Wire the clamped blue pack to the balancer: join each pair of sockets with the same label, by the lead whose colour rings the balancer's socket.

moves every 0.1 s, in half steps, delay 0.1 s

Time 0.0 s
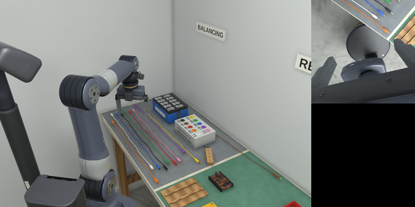C530 R475663510500600500598500479110e445594432

hold
R501494499
R501480499e500482500
R500464500e500464500
R500454500e500456500
R500456500e500458500
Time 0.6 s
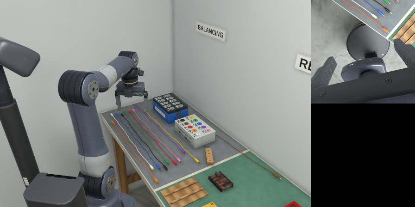C530 R475658510500600500598499479110e445590432

R501462499e500458500
R501478499e500470500
hold
hold
R500500500
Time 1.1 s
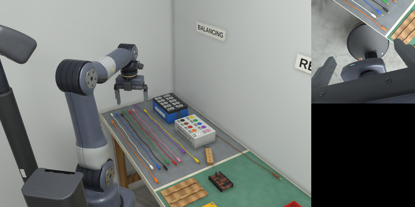C530 R475651510500600500598499479110e445582432

hold
hold
B501501497
B505505489
B510510478
B515515467
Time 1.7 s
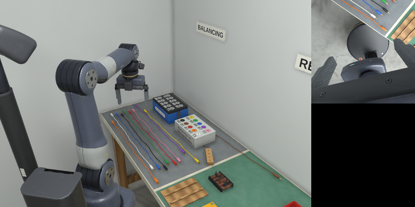C530 R476651510500600500597500477110e445582433

B519519458
B524523449
B528526440
B531529432
B533531428
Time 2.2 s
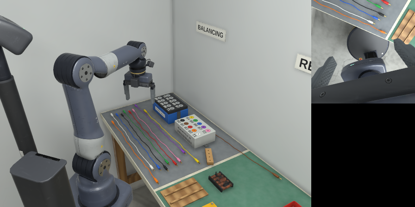C530 R484651518500600500591499459110e440582446

B536533423
B538534420
B537534421
B537534420
B536532423
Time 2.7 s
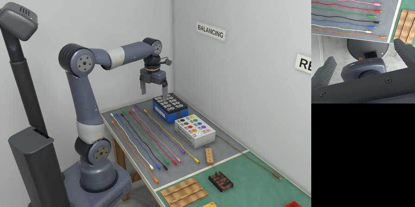C530 R498651524500600500578499437110e437582468

B535531426
B532530431
B528527439
B524523447
B520519456
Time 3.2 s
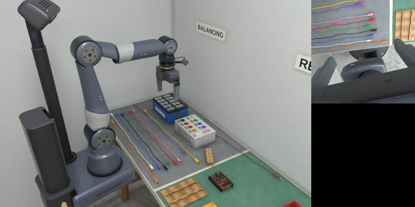C530 R515651528500600499556499417110e439582490

B516515465
B511511475
B506506486
hold
hold
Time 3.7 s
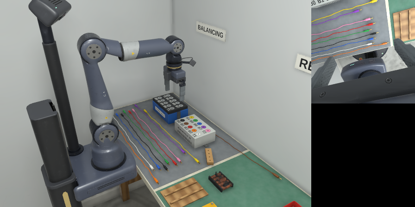C530 R521651527500600499548499412110e443582498

hold
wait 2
E507500
E529501
E557501
E579502
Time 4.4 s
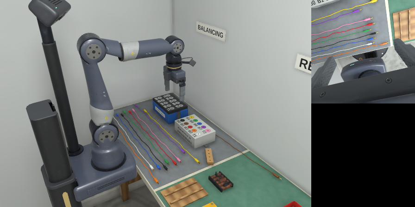C530 R521651527500600499548499412110e443582498

E581502
E561501
hold
hold
hold
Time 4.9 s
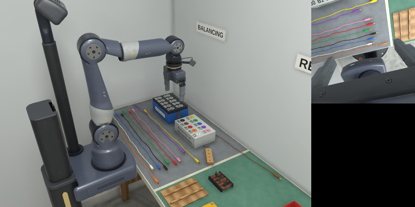C530 R521651527500600499548499412110e443582498

hold
hold
hold
R478508534501492498500
R458516572504484495500
R446518591505478493500
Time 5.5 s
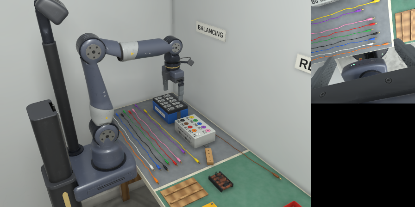C530 R518652532501600500551499414110e442582498

R449518588505478493500
R449518588507476494500
R449518588508476495500
R448518589508476495500
R448518589507476494500
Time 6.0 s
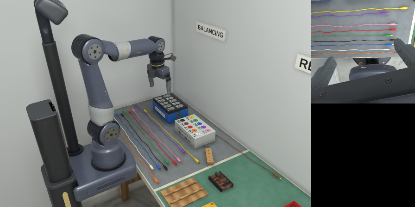C530 R504657556507600506569499427110e440582496

R449518588508476495500
R449518588508476497500
R449518588508478497500
R451518582508480497500
R467510552
